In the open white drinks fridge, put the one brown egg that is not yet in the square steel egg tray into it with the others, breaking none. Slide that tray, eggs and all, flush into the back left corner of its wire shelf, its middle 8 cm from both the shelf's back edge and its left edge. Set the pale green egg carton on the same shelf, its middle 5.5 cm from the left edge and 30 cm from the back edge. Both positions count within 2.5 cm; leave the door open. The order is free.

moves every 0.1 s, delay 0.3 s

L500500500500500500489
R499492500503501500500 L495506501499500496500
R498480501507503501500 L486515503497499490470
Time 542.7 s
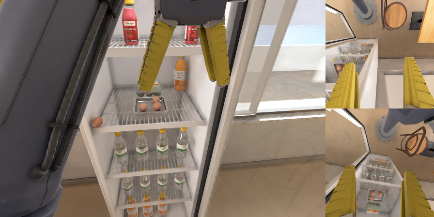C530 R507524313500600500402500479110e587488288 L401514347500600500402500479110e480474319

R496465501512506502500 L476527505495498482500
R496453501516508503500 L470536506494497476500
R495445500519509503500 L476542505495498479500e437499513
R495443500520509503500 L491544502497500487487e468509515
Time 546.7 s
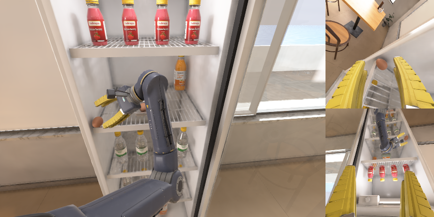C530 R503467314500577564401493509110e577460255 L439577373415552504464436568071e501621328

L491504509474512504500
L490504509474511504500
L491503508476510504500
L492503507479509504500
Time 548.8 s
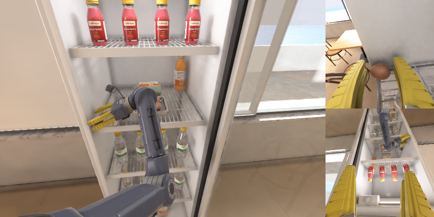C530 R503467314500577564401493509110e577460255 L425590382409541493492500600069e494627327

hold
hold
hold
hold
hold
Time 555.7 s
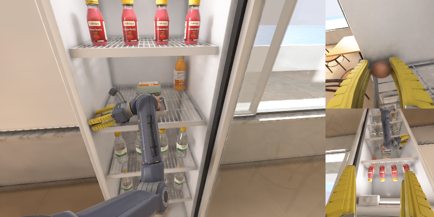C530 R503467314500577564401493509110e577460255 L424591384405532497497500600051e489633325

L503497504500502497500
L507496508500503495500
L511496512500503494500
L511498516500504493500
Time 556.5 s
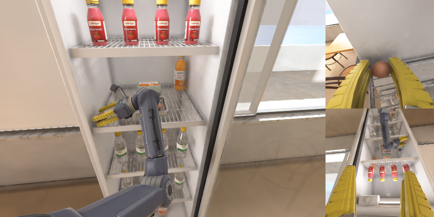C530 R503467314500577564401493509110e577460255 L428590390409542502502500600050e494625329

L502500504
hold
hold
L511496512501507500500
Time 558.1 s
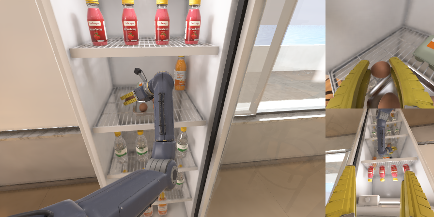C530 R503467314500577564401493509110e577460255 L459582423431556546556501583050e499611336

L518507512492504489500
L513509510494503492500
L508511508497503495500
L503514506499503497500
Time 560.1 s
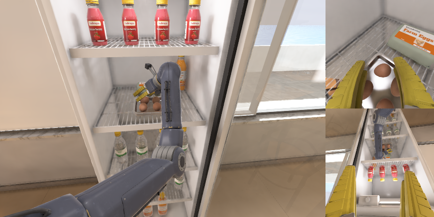C530 R503467314500577564401493509110e577460255 L473580429440561551564500576083e504605337

L537510475494496493500e530489482
L536511476492496490500e530485483
L523507485
hold
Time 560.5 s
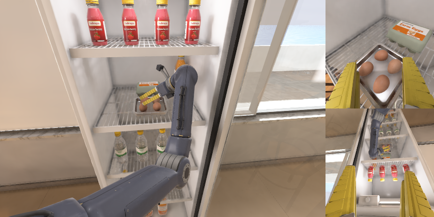C530 R503467314500577564401493509110e577460255 L490582416439564547561500580104e512605330

L501502500499500499500
hold
L500500500
hold
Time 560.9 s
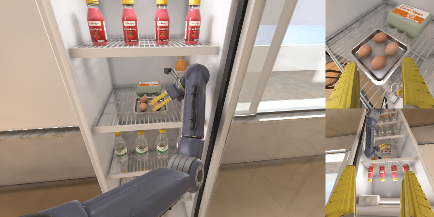C530 R503467314500577564401493509110e577460255 L495584413442569542559500581104e516603327

hold
hold
hold
hold
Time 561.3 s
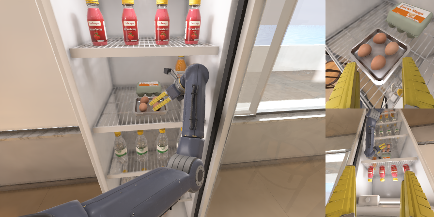C530 R503467314500577564401493509110e577460255 L496584413442570542559500581104e516603327

L500507500500499500500
L499515500
L497519501499499499500
L495516501
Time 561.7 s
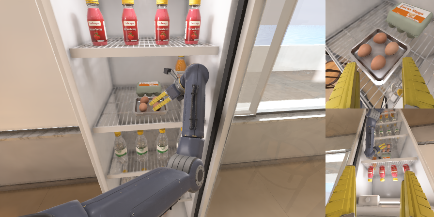C530 R503467314500577564401493509110e577460255 L496584413442570542559500581104e516603327

L488509500
L481504500
L476501500
L475500500
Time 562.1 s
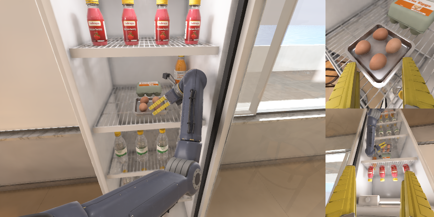C530 R503467314500577564401493509110e577460255 L494591413442571541558500582104e514608327

L475500500
L476500500
L476500500
L475500500
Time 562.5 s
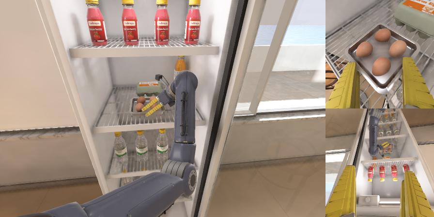C530 R503467314500577564401493509110e577460255 L484591413443571541558500581105e510611328

L475500500
L475500500e486507506
L475500500
L476500500
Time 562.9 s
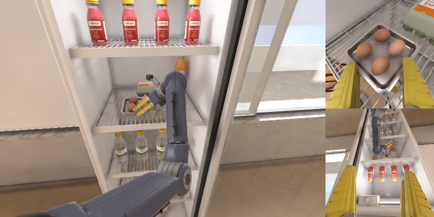C530 R503467314500577564401493509110e577460255 L474591413443571541558500581105e506613330

L476500500
L475500500
L475500500501500501500
L476500500
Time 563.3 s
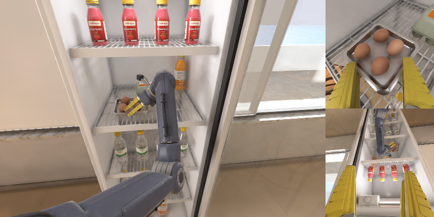C530 R503467314500577564401493509110e577460255 L463591413443571541558500581105e501615333

L476500500
L477500500
L485500500
hold
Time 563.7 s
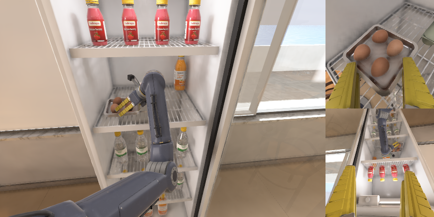C530 R503467314500577564401493509110e577460255 L451591413442570542558500581105e495617335

hold
hold
hold
hold
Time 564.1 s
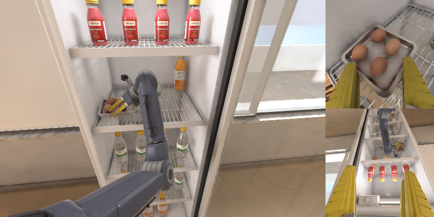C530 R503467314500577564401493509110e577460255 L448591413442570542558500581105e493617336

hold
hold
hold
hold
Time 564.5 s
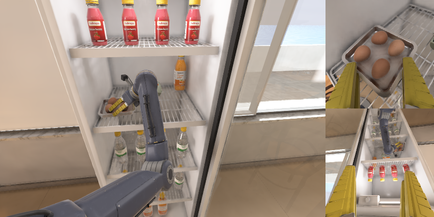C530 R503467314500577564401493509110e577460255 L448591413442570542558500581105e493617336

hold
hold
hold
hold
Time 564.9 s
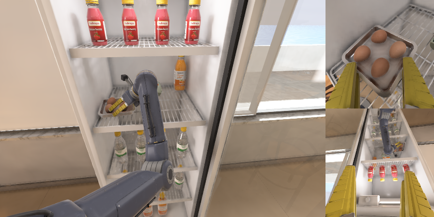C530 R503467314500577564401493509110e577460255 L448591413442570542558500581105e493617336

hold
hold
hold
hold
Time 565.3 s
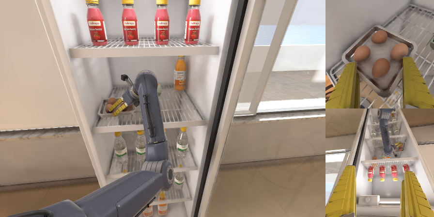C530 R503467314500577564401493509110e577460255 L448591413442570542558500581105e493617336

hold
hold
hold
hold
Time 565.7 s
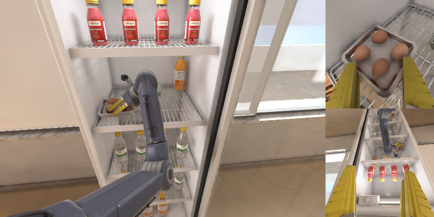C530 R503467314500577564401493509110e577460255 L448591413442570542558500581105e493617336

hold
hold
hold
hold
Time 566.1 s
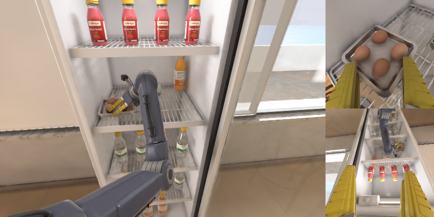C530 R503467314500577564401493509110e577460255 L448591413442570542558500581105e493617336

hold
hold
L496500500
L493500499
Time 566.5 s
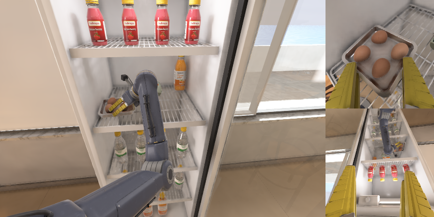C530 R503467314500577564401493509110e577460255 L448591413442570542558500581105e493617336

L491500499
L492500499500499500500
L496499495500503500503
L501498489500510501500
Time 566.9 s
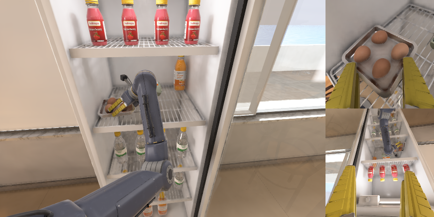C530 R503467314500577564401493509110e577460255 L446591412443570542559500581105e493618336

L504497483500516501500
L507497479499521500500
L507497478499523499500
L505497479499524499492e518496491
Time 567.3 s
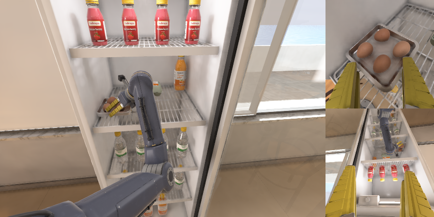C530 R503467314500577564401493509110e577460255 L446591408449570550570500572108e495620333

L501498483499524500500e515491496
L496500488499523500472
L491502494499521500500
L487503498499518500479
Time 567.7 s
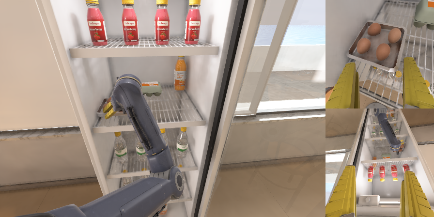C530 R503467314500577564401493509110e577460255 L448589399473571565592500538101e503618329

L488503500499514500500
L491502501499510500500
L495501500500506500500
L498500500500502500500
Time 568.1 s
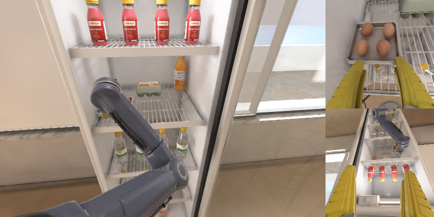C530 R503467314500577564401493509110e577460255 L443591398490572569599500515075e505611333

hold
hold
hold
L499501502
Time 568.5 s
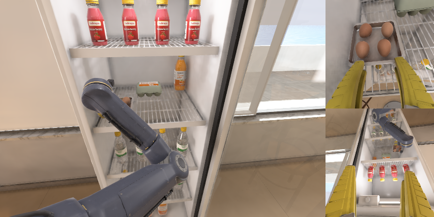C530 R503467314500577564401493509110e577460255 L442591398492572569599500511075e505608334

L498501506499500500500
L496500513498500501500e496495506
L493500520498500502500e495491509
L492501526498500502500e493490511
L490501532497499502500e489490513
